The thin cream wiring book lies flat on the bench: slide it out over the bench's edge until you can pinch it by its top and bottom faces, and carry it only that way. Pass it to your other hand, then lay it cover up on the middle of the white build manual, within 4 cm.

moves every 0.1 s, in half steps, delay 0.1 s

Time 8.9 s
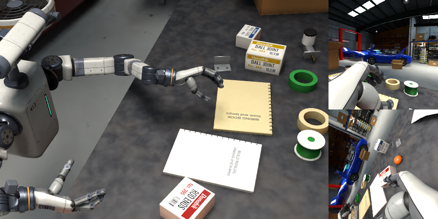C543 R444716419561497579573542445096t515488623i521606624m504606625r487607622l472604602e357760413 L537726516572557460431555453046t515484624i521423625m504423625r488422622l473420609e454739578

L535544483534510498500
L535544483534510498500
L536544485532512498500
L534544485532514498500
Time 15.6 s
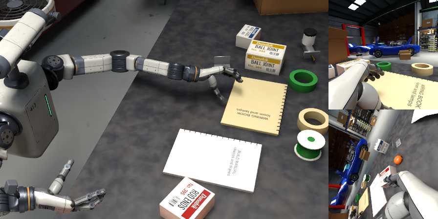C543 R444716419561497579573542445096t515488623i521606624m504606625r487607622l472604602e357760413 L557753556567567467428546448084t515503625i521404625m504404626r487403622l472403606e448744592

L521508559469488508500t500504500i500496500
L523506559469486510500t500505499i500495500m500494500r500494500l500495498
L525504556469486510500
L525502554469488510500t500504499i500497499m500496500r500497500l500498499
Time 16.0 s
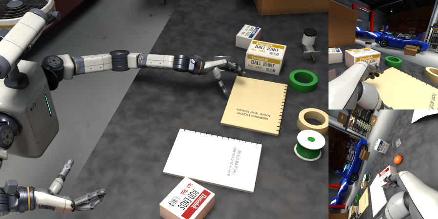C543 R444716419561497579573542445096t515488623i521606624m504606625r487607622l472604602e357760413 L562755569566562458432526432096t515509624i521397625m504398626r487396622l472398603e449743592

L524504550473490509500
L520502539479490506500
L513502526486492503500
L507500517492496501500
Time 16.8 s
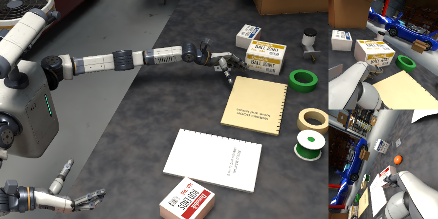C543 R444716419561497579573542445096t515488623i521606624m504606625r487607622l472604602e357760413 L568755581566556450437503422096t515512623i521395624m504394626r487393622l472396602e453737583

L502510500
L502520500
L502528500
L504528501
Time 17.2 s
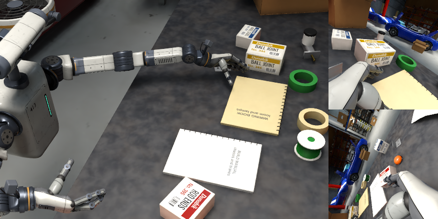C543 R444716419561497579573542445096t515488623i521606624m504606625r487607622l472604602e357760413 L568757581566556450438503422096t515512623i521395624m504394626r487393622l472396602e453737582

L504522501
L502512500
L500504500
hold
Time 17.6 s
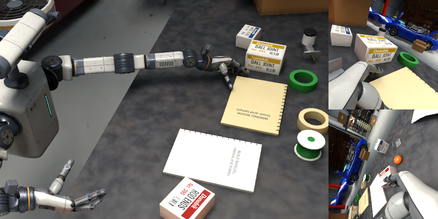C543 R444716419561497579573542445096t515488623i521606624m504606625r487607622l472604602e357760413 L569762581566556450438504422096t515512623i521395624m504394626r487393622l472396602e454737578

hold
L497500494
L493500487l499499500
L485502487
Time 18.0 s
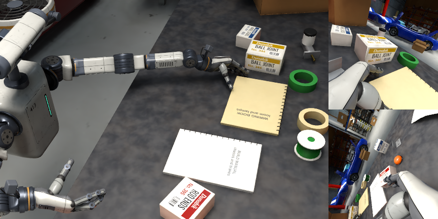C543 R444716419561497579573542445096t515488623i521606624m504606625r487607622l472604602e357760413 L569762581566556450438504422096t515512623i521395624m504394626r487393622l472396602e454738580

L475500486e472522558
L464500484e469520563
L458502482e468520557
L459500479e472512546
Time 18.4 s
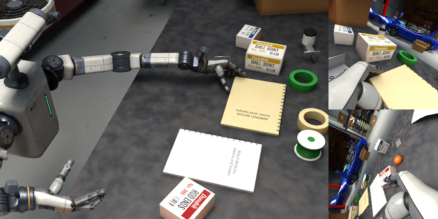C543 R444716419561497579573542445096t515488623i521606624m504606625r487607622l472604602e357760413 L564762578566556450438504422096t515512623i521395624m504394626r487392622l472396603e449743591

L464500480
L473500485
L482500491l499498499
Lr501502500
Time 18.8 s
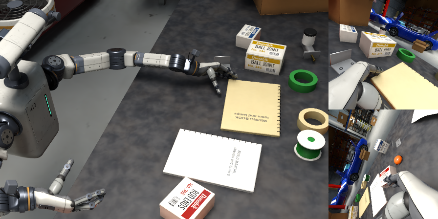C543 R444716419561497579573542445096t515488623i521606624m504606625r487607622l472604602e357760413 L556763574566556450438504422096t515512623i521395624m504393625r487392622l472396603e444746599

hold
hold
L491500496
L482498491500500498500
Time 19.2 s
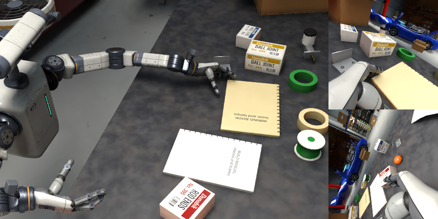C543 R444716419561497579573542445096t515488623i521606624m504606625r487607622l472604602e357760413 L555762574566556450438504422096t515512623i521395624m504393625r488393621l472395602e443746600

L487488496l500501500
L496476503t500499500i500501500l500503502
L501464496t500493502i500504501m500502500
L501462485t500483504i499510503m500507500r500502501l500503502
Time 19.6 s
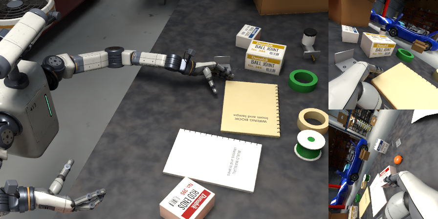C543 R444716419561497579573542445096t515488623i521606624m504606625r487607622l472604602e357760413 L552760573566556450438504422096t515512623i521396625m504393626r488394622l472396602e442746602

L503476471508504499500t500474504i499511502m500510500r500503501
L507490460517508495500t500499500i500498499m500504500r499504500l500503502
L508498446527512493500t500508498i501496498m500502500
L508498433533516492500t500506499i501495499m500501500r500507499l500504502
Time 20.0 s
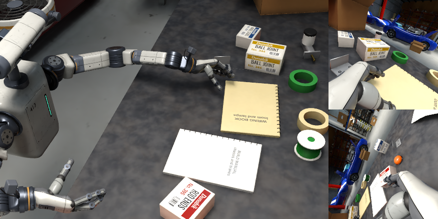C543 R444716419561497579573542445096t515488623i521606624m504606625r487607622l472604602e357760413 L553755568566558452436510424073t515492627i520407627m504402626r488397622l472399604e444744599

L509498429535516491500t500503499i500501499m500503500r500503500l500502501
L509498431533516490500t500494501i500503501m500502500r500506500l500504502
L509494429533516490500t501481501i499510501m500505500e520492464
L509490427533516490500t500500499i500502499r500504500l500503501e519488462
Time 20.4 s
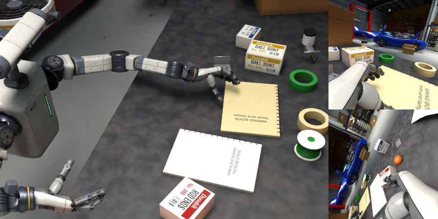C543 R444716419561497579573542445096t515488623i521606624m504606625r487607622l472604602e357760413 L555755553565564459429532438082t515500626i521404626m504404626r488403622l472403606e448745592

L509490429533514490500i500499499m500505500r500504500l501504502e518490458
L507494429535514489500t499508498i500498499m500505500r500505500
L507494429535516489500t500501499i500503500m500505500l500504502
L509498429533516492500t500492500i500509500m500505500r500505500l500506501
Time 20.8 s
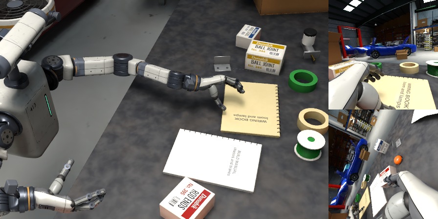C543 R444716419561497579573542445096t515488623i521606624m504606625r487607622l472604602e357760413 L557753538566569469426552457076t515499625i521407626m504409626r488409622l473408608e453742583

L509500429533516492500t500496500i500503500m500504500r500505500l500505501
L507504429533516490500t500496500i500503500m500505500r500505500l500503500
L507504429535516489500t500497500i500503500m500504500r500505500l499499499
L507506429533514490500t500497500i500509500m500505500r500505500l499498498
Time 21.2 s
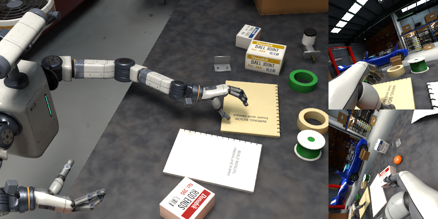C543 R444716419561497579573542445096t515488623i521606624m504606625r487607622l472604602e357760413 L559753522567571478426565481064t515493625i521413626m504415626r488415622l474417611e455741571

L508506435529514490500t500496500i500503500m500504500r500504500l499497498
L506506446525512493500t500496500i500504500m500505500r500504500l499504498
L503504463519508494500t500496500i500504500l499503499
L501500475511506496500t500496500l500504500
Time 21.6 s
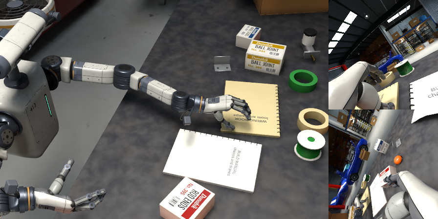C543 R444716419561497579573542445096t515488623i521606624m504606625r487607622l472604602e357760413 L560754509570570487430571505054t515489625i521419626m504421626r488420622l473416609e456739559

Lt500499500i500501500
Lt500492499i500504499m500502499
L500500500t500498500i500500499m500499500
Lm500499500
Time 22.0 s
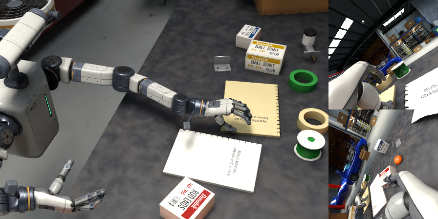C543 R444716419561497579573542445096t515488623i521606624m504606625r487607622l472604602e357760413 L560754506571569489431572510047t515485624i521423626m504423625r488422622l473420609e456739556

L500502500i500498500
L502512500
L502522500
L502528500
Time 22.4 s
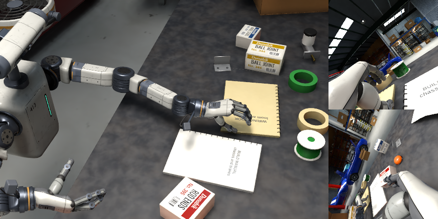C543 R444716419561497579573542445096t515488623i521606624m504606625r487607622l472604602e357760413 L561756506571569489431572510046t515484625i521422625m504422625r488422622l473420609e455739555

L500530502
L500522502
L501512504
L500506508e500496512
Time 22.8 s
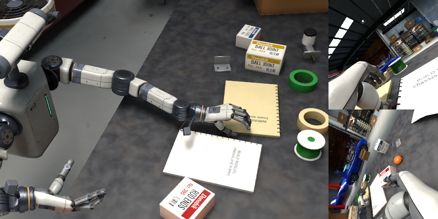C543 R444716419561497579573542445096t515488623i521606624m504606625r487607622l472604602e357760413 L561761506571569489432572510046t515484625i521422625m504422625r488422622l473420609e455742554

L495502515
L484500525
L473500532
L464500537
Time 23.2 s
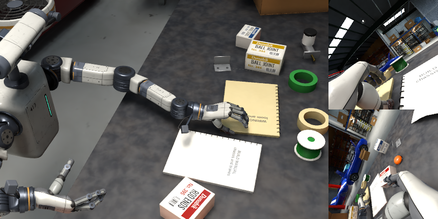C543 R444716419561497579573542445096t515488623i521606624m504606625r487607622l472604602e357760413 L558761510571569489432572510046t516483625i521422625m504422625r488422622l473420609e455742560

L461500540
L461500540t498502499
L464500537
L471500530
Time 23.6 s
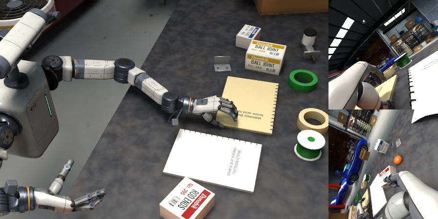C543 R444716419561497579573542445096t515488623i521606624m504606625r487607622l472604602e357760413 L550761518571569489432572510047t516484624i521422625m504422625r488422622l473420609e454744576

L480500522t498501500
L489488508
L498476498e503480504
L503462504t498499500
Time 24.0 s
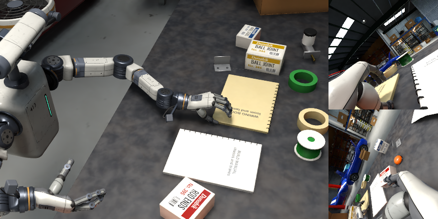C543 R444716419561497579573542445096t515488623i521606624m504606625r487607622l472604602e357760413 L546760522571569489431572510048t515485624i521422625m504422625r488422622l473420609e452745583

L507462515t500502500i500497500m500497500r500497500l500497500
L507476527493496503500
L507492535483492505500t501505500i500495500m500495500r500495500l500496500
L507500548477490506500m500496500r500496500l500496500
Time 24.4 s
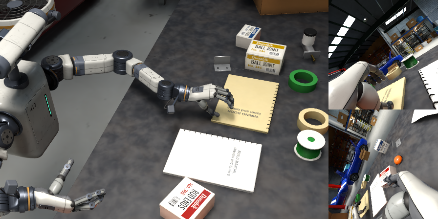C543 R444716419561497579573542445096t515488623i521606624m504606625r487607622l472604602e357760413 L547753526570570488430571506052t514487624i521420625m504420625r488419622l473418609e452740585

L509502557471488508500t501505500i500495500m500495500r500495500l500495500
L510498561469486508500t501504500i500496500m500496500r500496500l500498500
L509496559469486510500t500505500i500495500m500496500r500496500l500496500
L509496559469488510500t500505500i500495500m500495500r500496500e489492527
